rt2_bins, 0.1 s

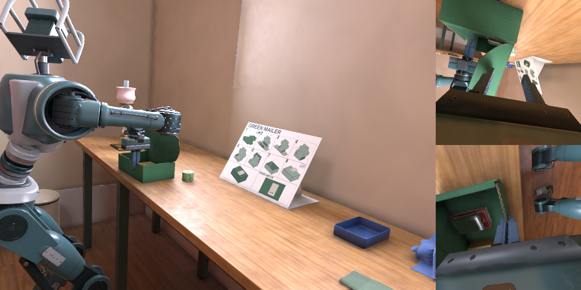R 380 -9 842, 0 1 -100, -100 0 0, 3. L 528 181 937, 6 -90 -43, 100 7 0, 60. Base. Camera -255 -1270 1226, 64 74 -19, 76 -64 8

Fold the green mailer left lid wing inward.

0 128 128 128 128 128 128 254 127 119 128 129 127 125 116 128 128 128
